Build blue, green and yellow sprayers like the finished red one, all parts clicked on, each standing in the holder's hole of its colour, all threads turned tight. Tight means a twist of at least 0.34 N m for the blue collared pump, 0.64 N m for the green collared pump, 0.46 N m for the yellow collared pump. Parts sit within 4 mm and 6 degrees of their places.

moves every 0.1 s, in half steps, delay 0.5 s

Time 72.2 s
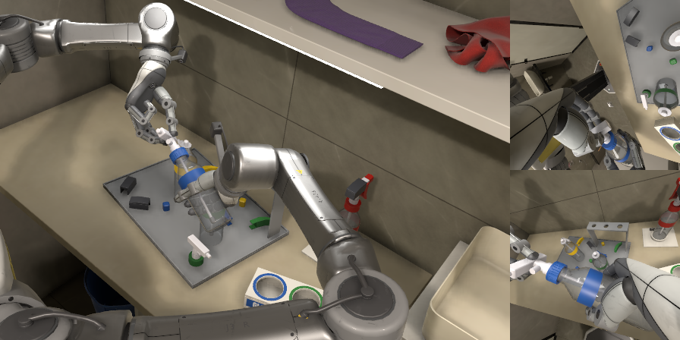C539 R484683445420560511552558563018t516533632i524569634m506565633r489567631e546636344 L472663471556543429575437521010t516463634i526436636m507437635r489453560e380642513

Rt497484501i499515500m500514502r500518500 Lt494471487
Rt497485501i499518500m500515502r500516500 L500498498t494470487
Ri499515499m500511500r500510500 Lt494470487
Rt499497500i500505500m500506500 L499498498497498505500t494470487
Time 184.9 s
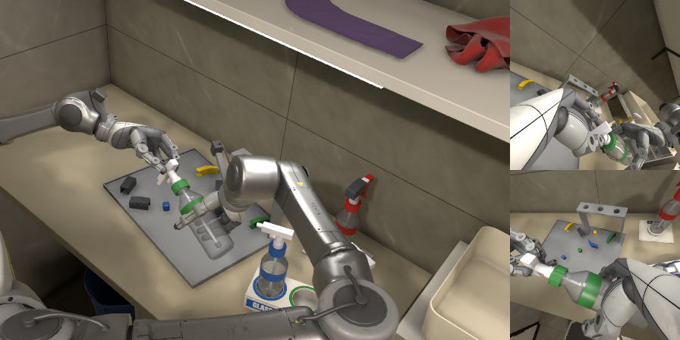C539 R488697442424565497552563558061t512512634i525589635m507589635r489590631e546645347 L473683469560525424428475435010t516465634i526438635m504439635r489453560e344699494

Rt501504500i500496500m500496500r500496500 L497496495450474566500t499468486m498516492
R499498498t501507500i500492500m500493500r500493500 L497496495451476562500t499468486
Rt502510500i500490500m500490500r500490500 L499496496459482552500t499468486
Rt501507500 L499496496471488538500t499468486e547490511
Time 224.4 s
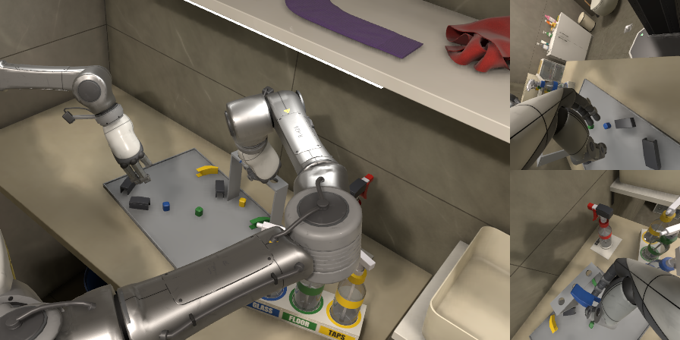C539 R516685483466565568574563476008t516533634i517566635m507548568r489547560e536628372 L449714502527589538448480583041t514478634i526420635m507421635r489456572e343664507

Rt502520493 L486530534487458495500
Rt502520494 L491518521495474497500
Rt502520494 L496506507499488498500
Rt502520494
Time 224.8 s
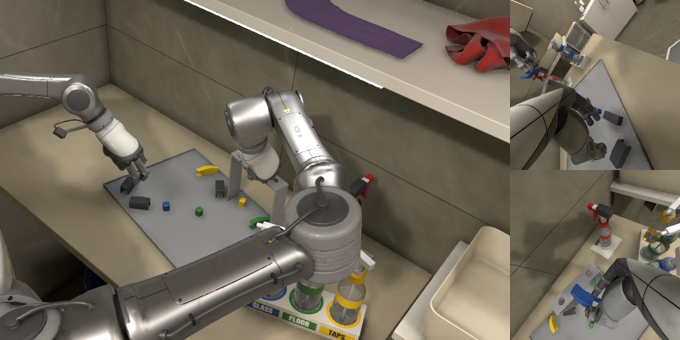C539 R516685483466565568574563476008t516533634i517566635m507548568r489547560e536628372 L443723509511595529415494552041t514478634i526420635m507421635r489456572e334665503

R499498496t502520493
Rt502520493
Rt502520493
Rt502520493
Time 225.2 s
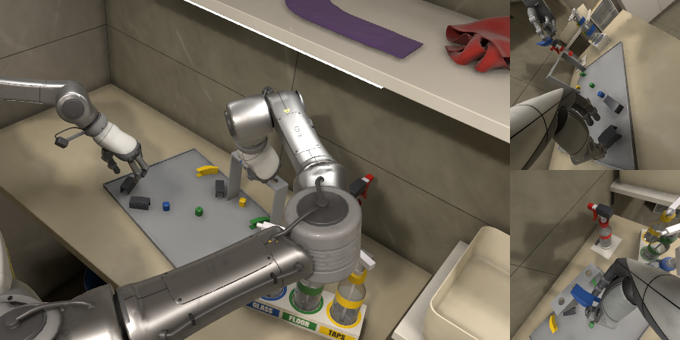C539 R516685483466565568574563476008t516533634i517566635m507548568r489547560e536628372 L440729515507597523404500527041t514478634i526420635m507421635r489456572e330666501

Rt502520494 L500506498
Rt502520494 L502520500501500502500
Rt502520494 L503530503
Rt502520493 L503534503
Rt502520493 L500532502
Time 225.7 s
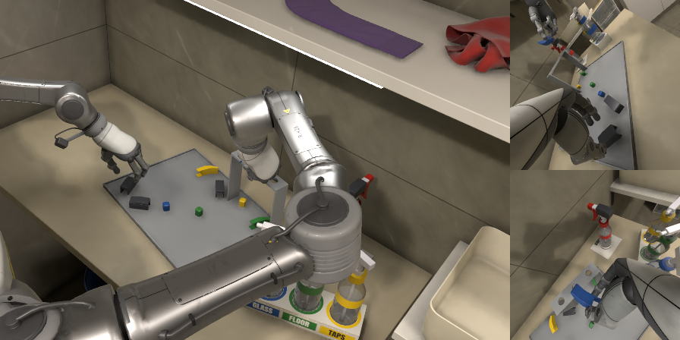C539 R516685483466565568574563476008t516533634i517566635m507548568r489547560e536628372 L440729515507597523404501527041t514478634i526420635m507421635r489456572e329666501

Rt502520493 L500526500
Rt502520493 L500516500
Rt502520493
Rt502520494
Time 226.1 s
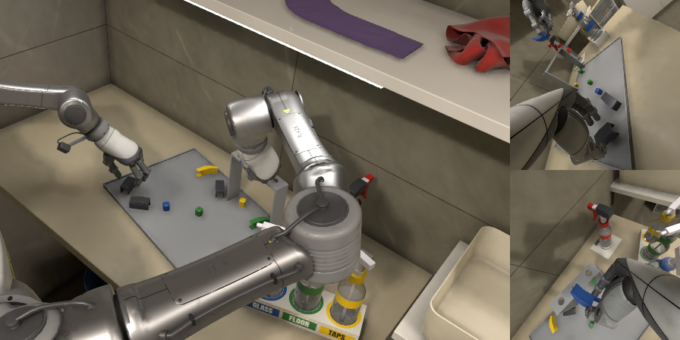C539 R516685482466565568574563476008t516533634i517566635m507548568r489547560e536628372 L440733516506597524404500527041t514478634i526420635m507421635r489456572e331668501

Rt501520494 Lt500499500i500501500m500501500
Rt501520494 Lt501496500i500504500m500505500
Rt502520493
Rt502520493 Lt501496500i500505500m500505500
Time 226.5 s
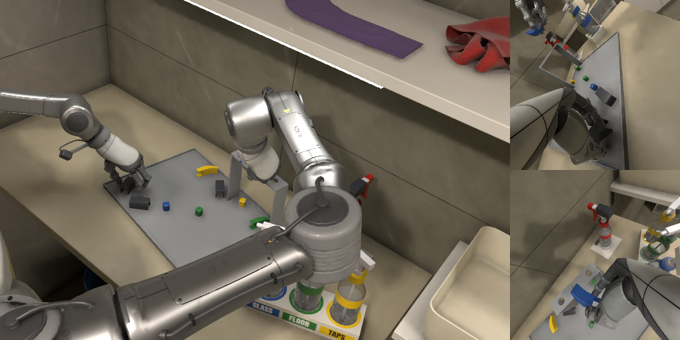C539 R516685483466565568574563476008t516533634i517566635m507548568r489547560e536628372 L440739517506597524404500527041t514478634i526421635m507421635r489456572e331672500

Rt502520493 Lt501497500i500505500m500505500
Rt501520493 Lt500497500i500505500m500505500
Rt501520493 Lt500497500i500505500m500505500
Rt501520494 Lt500497500i500505500m500505500
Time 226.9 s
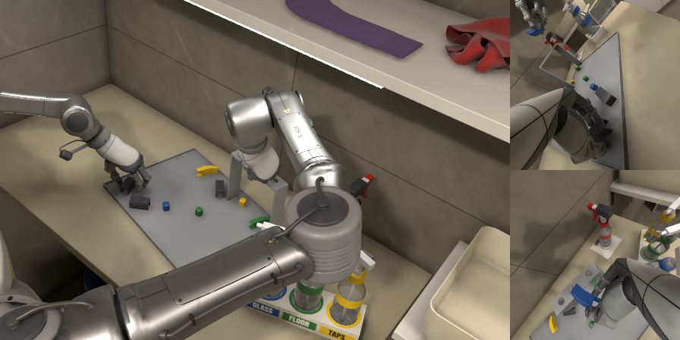C539 R516685482466565568574563476008t516533634i517566635m507548568r489547560e536628372 L441739517506597524404500527037t514476634i526422635m507423635r489456572e331672500

Rt501520494 Lt500497500i500505500m500505500
Rt501520493 Lt501497500i500506500m500505500
Rt501520493 Lt500501500i500506500m501500500
Rt501520493 Li500506500m500499500
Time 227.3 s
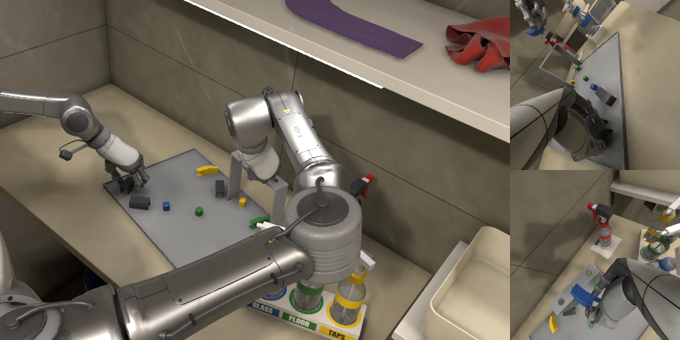C539 R516685482466565568574563476008t516533634i517566635m507548568r489547560e536628372 L441739517506597524404500527027t515472634i526428635m507429635r489456572e331672500

Rt501520493 Lt500496499i500503499m500503499
Rt501520493 Lt501486497i499506498m499507498r500500498
Rt501520494 Lt502478494i498509496m499510496r500500497
Rt501520494 Lt502477493i498510496m500510495r500500497
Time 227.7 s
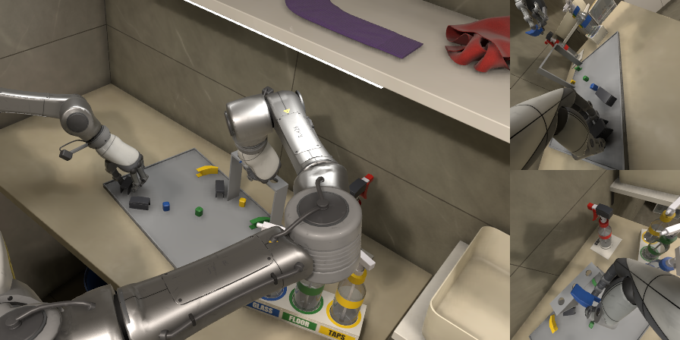C539 R516685482466565568574563476008t516533634i517566635m507548568r489547560e536628372 L441739517507597524404500527021t515470634i526432636m507434636r489456572e331672500

Rt501520494 Lt502478493i498511496m500511495r500500497
Rt501520493 Lt502478493r500500497
Rt501520493 Lt502478494r500500497
Rt501520493 Lt502478494r500500497
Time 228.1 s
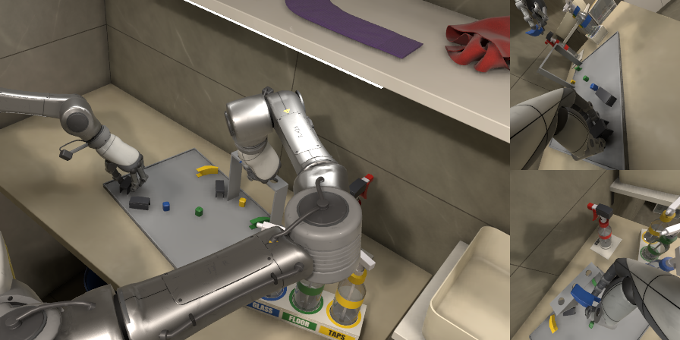C539 R516685482466565568574563476008t516533634i517566635m507548568r489547560e536628372 L441739517507597524404500527019t515470634i526434636m507435635r489456571e331672500

Rt501520493 Lt502478494r500499497
R497498493t501520493 L500494498t502478493r500499497
R490494481500498498500t501520493 L499474496t502478493r500499497
R477488466499498498500t501520493 L500450492500502500500t502478493
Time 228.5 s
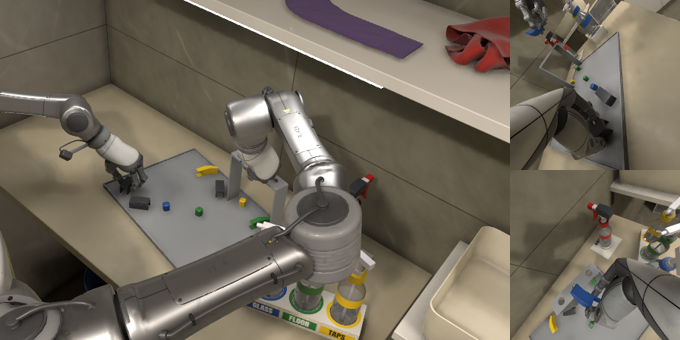C539 R516685483466565568574563476008t516533634i517566635m507548568r489547560e536628372 L440739517506597524404500527017t515469634i526435635m507435635r489456567e331672500

R464480444497498497500t501520494 L503424486t502478493r500499498
R453474429497496495500t501520494 L510410482498504500500t502478493
R447474420497496495500t501520494 L528404478494510501500t502478493r500498499
R445474419497496495500t501520493 L547406474490516500500t502478493
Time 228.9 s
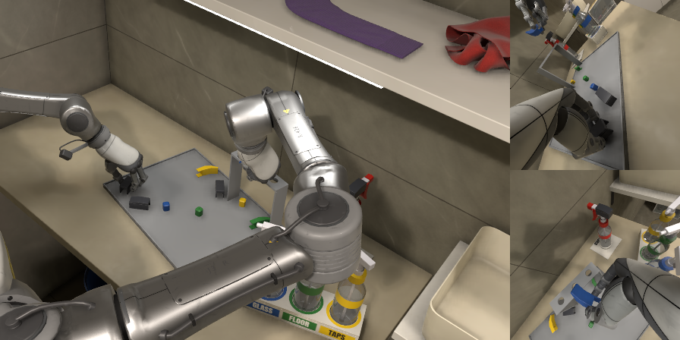C539 R516685482466565568574563476008t516533634i517566635m507548568r489547560e536628372 L440738517506597524404500527017t515469634i526435635m507435635r489455563e331672500

R444474421497496497500t501520493 L564414472490520500500t502478493
R444474421497496497500t501520493 L573422468490522498500t502478493
R448476422495496497500t501520493e498464473 L581430461490526498500t502478493
R451478429495496497500t501520493 L584436456490530498500t502478493
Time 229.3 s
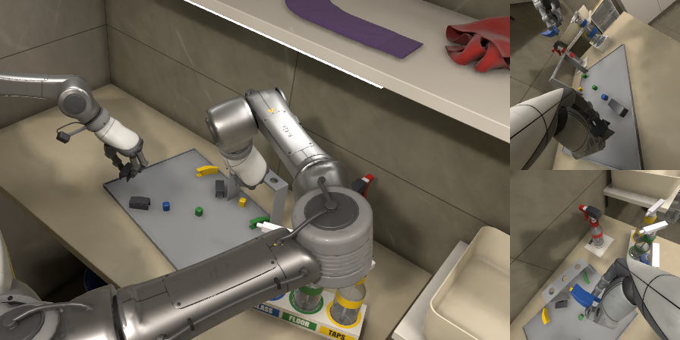C539 R507681470467567566576560477008t516533634i517566635m507548568r489547560e538623366 L442722514507597523404500530017t515469634i526435635m507435635r489454561e331664502

R463482446497498497500t501520493 L585442452490532498500t502478493
R476488464497498497500t501520493 L585448450493532496500t502478493i498510497
R488494481t501520494 L586450448495532497500t502478493
Rt501520494 L584452446495534495500t502478493
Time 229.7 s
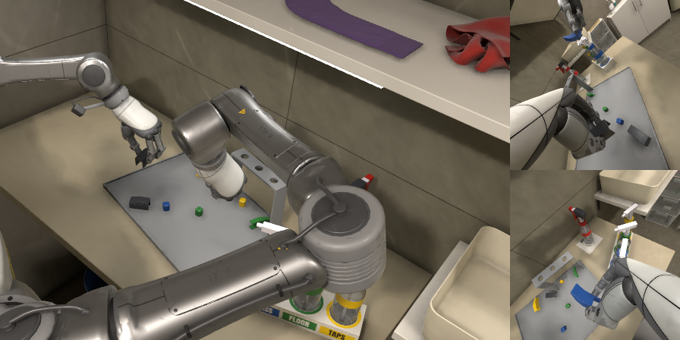C539 R496676454467569564578558478008t516533634i517566635m507548568r489547560e539616359 L456705508511598514410503544017t515469634i526435635m507435635r489453560e343664507

Rt501520493 L583452441497536495500t502478493
Rt501520493 L582454437497536495500t502478493
Rt501520493 L581456433499536496500t502478493
Rt501520493 L580458430501538494500t502478493
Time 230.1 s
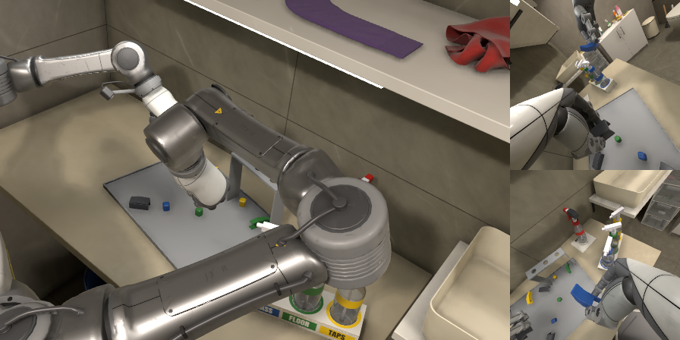C539 R489673444468572562580555477008t516533634i517566635m507548568r489547560e538610355 L474693498514599505423508563017t515469634i525435635m507435635r489453560e365667511

Rt501520493 L576458427501540494500t502478493
Rt501520493 L575460425501540494500t502478493
Rt501520494 L571462422504540493500t502478493
Rt501520494 L570466420506542493500t502478493
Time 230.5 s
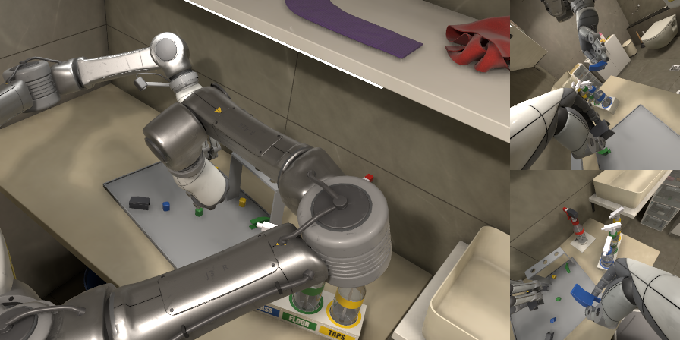C539 R489673444468572562580555477008t516533634i517566635m507548568r489547560e537610355 L492684485517598497442512581017t515469634i525435636m507435635r489453560e390666511

Rt501520493 L565472414508544494500t502478493
Rt501520493 L564478410508544492500t502478493
Rt501520493 L561490407511544490500t502478493
Rt501520493 L555504406511544490500t501478493
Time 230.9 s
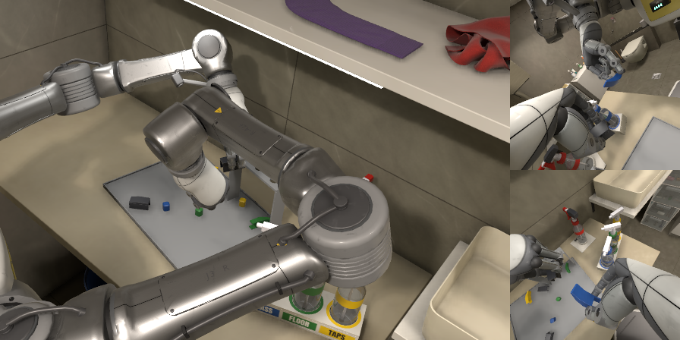C539 R489673444468572562580555477008t516533634i517566635m507548568r489547560e537609355 L509675470520598493469513594017t515469634i525435636m507435635r489453560e414662504

Rt501520493 L545528412511542490500t501478493
Rt501520493 L536546424510536492500t501478493
Rt501520494 L522548450508522494500t501478493
Rt501520494 L509536471505512495500t501478493
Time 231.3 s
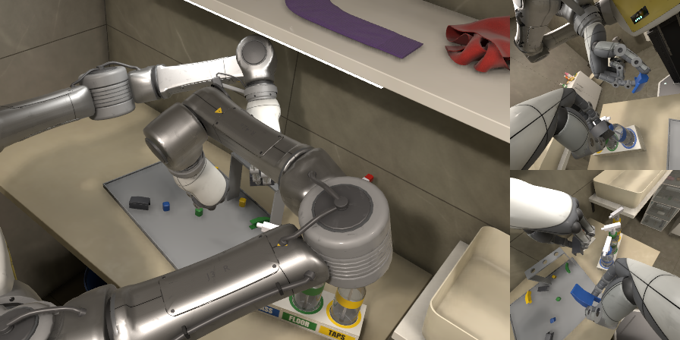C539 R489673444468572562580555477008t516533634i517566635m507548568r489547560e537609355 L523670452522597491502509600017t515469634i525435636m507435635r489453560e437654492

Rt501520494 L498520489t501478493
Rt501520493 Lt501478493
Rt501520493 Lt501478493
Rt501520493 Lt501478493i499509497
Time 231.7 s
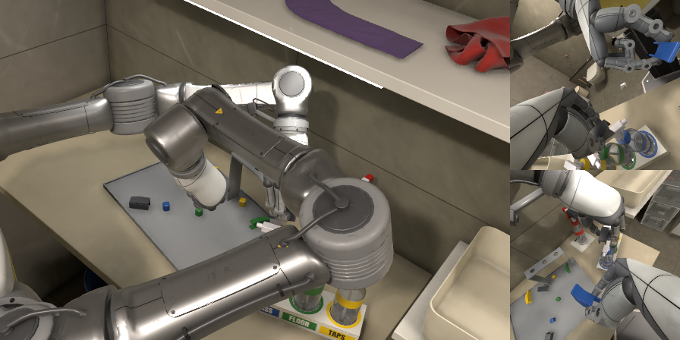C539 R489673444468572562580555477008t516533634i517566635m507548568r489547560e537609355 L533677434525597491530501595017t515469634i525435636m507435635r489453560e452651476

Rt501520493 L498498500t501478493
Rt501520493 Lt501478493
Rt501520493 Lt501478493
Rt501520493 Lt501478493
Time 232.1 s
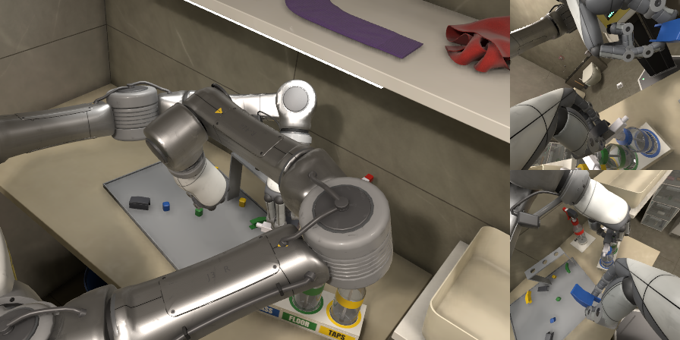C539 R489673444468572562580555477008t516533634i517566635m507548568r489547560e537609355 L534681432526596492533499594017t515469634i525435636m507435635r489453560e454653473

R496498501t501520493 L494498501t501478493
Rt501520494 Lt501478493
Rt501520494 Lt501478493
Rt501520493 L496498501t501478493
R496498499t501520493 Lt501478493
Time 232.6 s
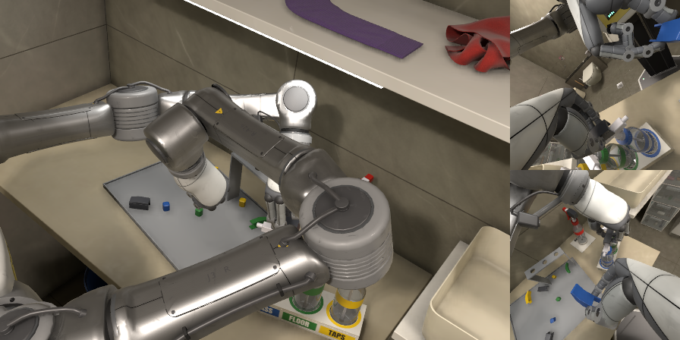C539 R489673444468572562580555477008t516533634i517566635m507548568r489547560e537610355 L534681432526596492533499594017t515469634i526435636m507435635r489453560e454653473

Rt501520493 Lt501478493
Rt501520493 L498494500500500508500t501478493
Rt501520493 L502488500499498522500t501478493
Rt501520493 L504488499500498525500t501478493
Rt501520494 L500496498500498516500t501478493
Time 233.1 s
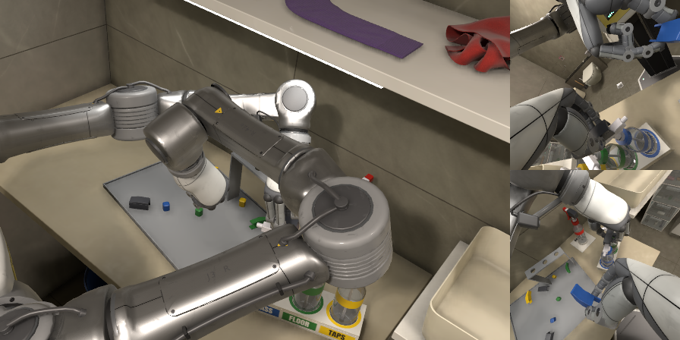C539 R489673444468572562580555477008t516533634i517566635m507548568r489547560e537609356 L534681433526596492533499594017t515469634i526435636m507435635r489453560e453653474

Rt501520494 L496502499t501478493
Rt501520493 Lt501478493
Rt501520493 Lt501478493
Rt501520493 Lt501478493
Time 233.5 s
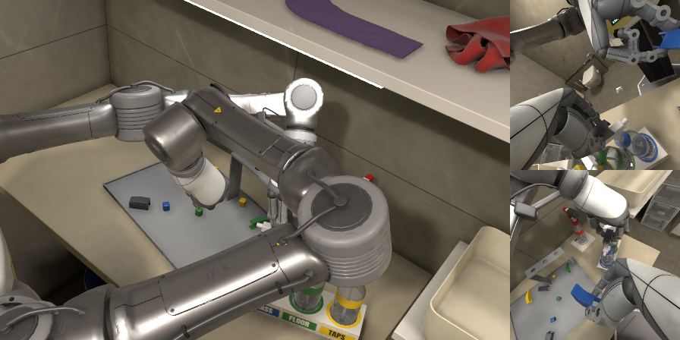C539 R489673444468572562580555477008t516533634i517566635m507548568r489547560e537609356 L534680433516598491532503595017t515469634i526435636m507435635r489453560e456651470

Rt501520493 Lt501478493
Rt501520493 Lt501478492
Rt501520493 Lt501478492m499511496
Rt501520494 L497500495511500498500t502471489i498512496m499514494
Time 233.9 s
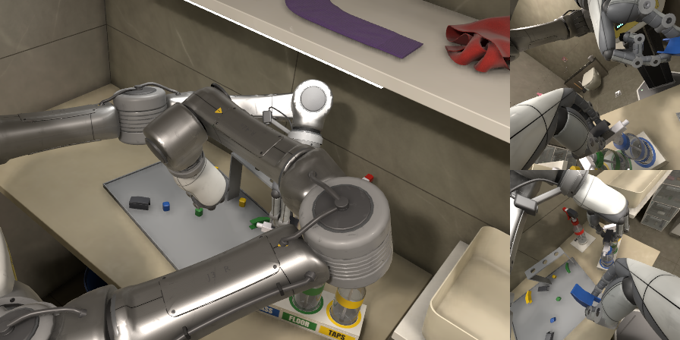C539 R489673444468572562580555477008t516533634i517566635m507548568r489547560e537609356 L534680433512599492532504595017t515469634i526435636m507435635r489453560e459649466

Rt501520494 L494502488528498496500t502469488i498513495m499515493
Rt501520493 L494502482537498492500t502469488i498514495m498516492
Rt501520493 L494502482535500492500t502469488e505482495
Rt501520493 L494504488526500496500t502469488
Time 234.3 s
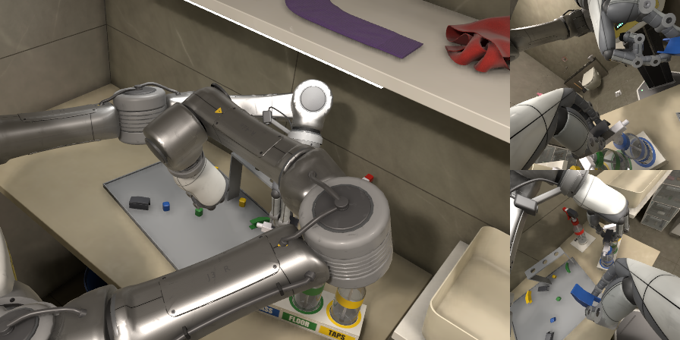C539 R489673444468572562580555477008t516533634i517566635m507548568r489547560e537609356 L534680433512599492532504595017t515469634i526435636m507435635r489453560e459649466

Rt501520493 L495508495t502469488m500515493
Rt501520493 L498506501t502469488
Rt501520493 L497502503t502469488
Rt501520494 L497498505t502469488
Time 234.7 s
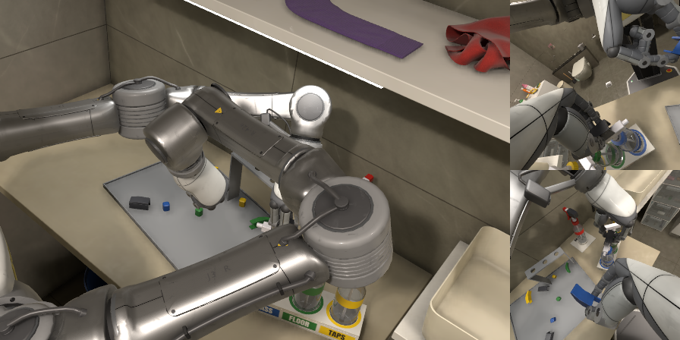C539 R489673444468572562580555477008t516533634i517566635m507548568r489547560e537609356 L534681431515598511531484594017t516468634i526435636m506435635r489453560e458646467

Rt501520494 L497498505t502469488m499516493
Rt501520493 L499500506494500501500t502469488
Rt501520493 L500502508480500506500t502469488
Rt501520493 L499504512469500509500t502469488
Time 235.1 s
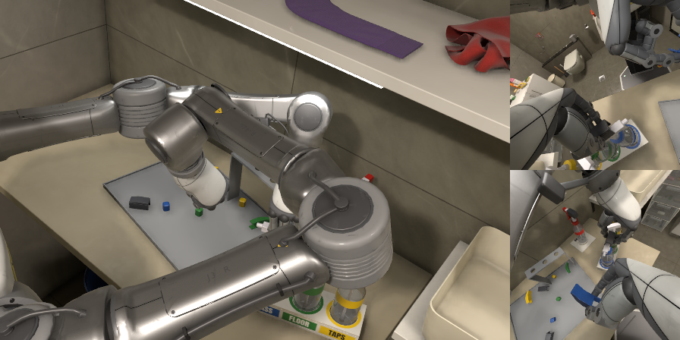C539 R489673444468572562580555477008t516533634i517566635m507548568r489547560e537610356 L534683431516597519530477592017t515468634i527435636m507435635r489453560e459645466

Rt501520493 L500508510467500511500t502469488
Rt501520493 L499510506473500508500t502469488
Rt501520493 L496510501t502469488
Rt501520494 L494506499t502469488
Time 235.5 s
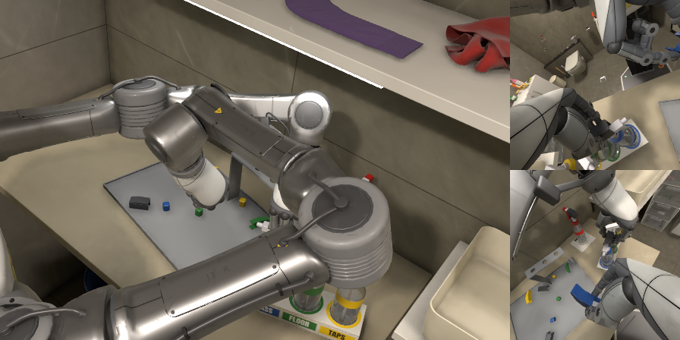C539 R489673444468572562580555477008t516533634i517566635m507548568r489547560e537609356 L534683432516598516531480593017t515468634i527435636m507435636r489453560e459645466

Rt501520494 L492502498t502469488m498516492
Rt501520493 Lt502469488
Rt501520493 L496498499t502469488m499516492
Rt501520493 Lt502469488
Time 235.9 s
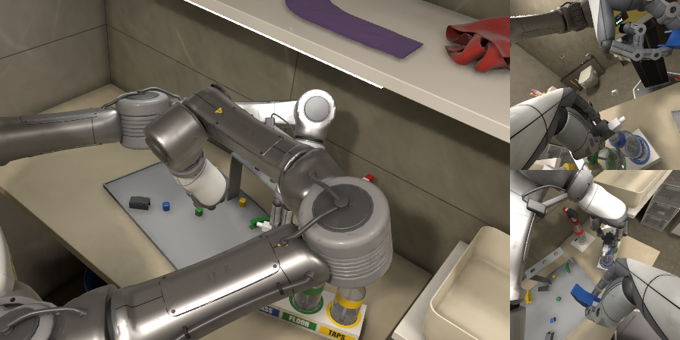C539 R489673444468572562580555477008t516533634i517566635m507548568r489547560e537609356 L535685433508599495531503595017t515468634i527435636m507435636r489453560e460650464

Rt501520493 Lt502469488
Rt501520493 Lt502469488
Rt501520493 L496504499t503466486i497515494m498517491
Rt501520494 L496514501t503465485m498518491
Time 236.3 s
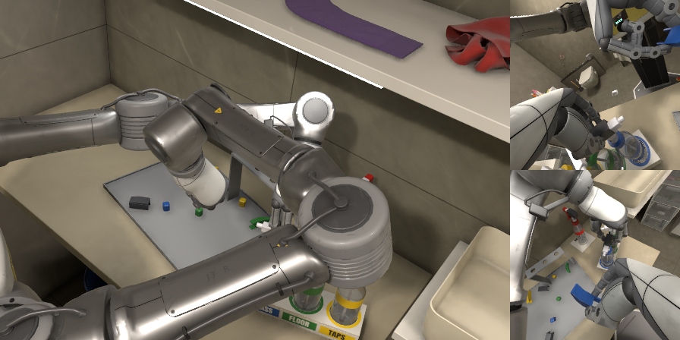C539 R489673444468572562580555477008t516533634i517566635m507548568r489547560e537609356 L534686433509599495531502595017t515468634i527435636m506435635r489453560e460651464

Rt501520494 L496520501t503465485
Rt501520493 L496524501t503465485m500517492
Rt501520493 L496528501500500502500t503465485
Rt501520493 L498530501t504465486i496516494
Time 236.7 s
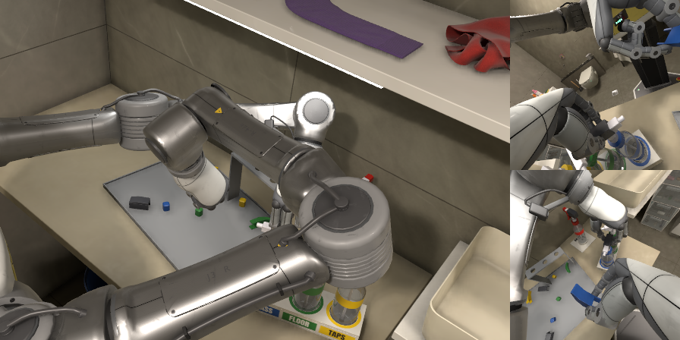C539 R489673444468572562580555477008t516533634i517566635m507548568r489547560e537609356 L534686432509600495531502595017t515468634i527435636m507435635r489453560e460651464

Rt501520493 L498532501t504465486
Rt501520493 Lt504465486
Rt501520493 L498526501t504465486
Rt501520494 L500518500t504465486
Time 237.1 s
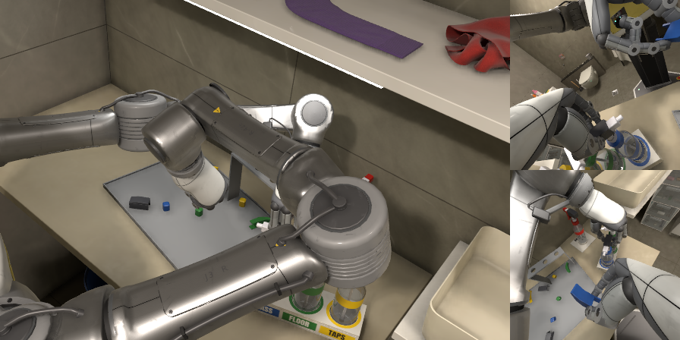C539 R489673444468572562580555477008t516533634i517566635m507548568r489547560e537609356 L534687432509599495531502595016t515469634i526436635m505436634r489453560e460652464

Rt501520494 L500510500t504465486
Rt501520493 L498502500t504465486
R498498500t501520493 L498496500t504465486
Rt501520493 L496492499t504465486i498517493
